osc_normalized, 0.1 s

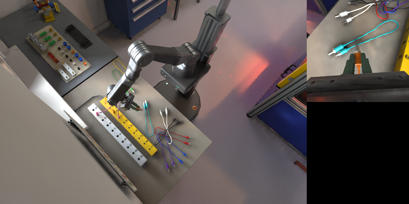R 498 -29 48, -33 62 -71, 88 48 1, 14. Base. Camera 808 355 1302, -31 -25 -92, -71 71 5

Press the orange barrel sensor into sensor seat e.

[-0.001, 0.000, 0.009, 0.000, 0.000, 0.000, 1.00, 0.000, 0.000, 0.000]
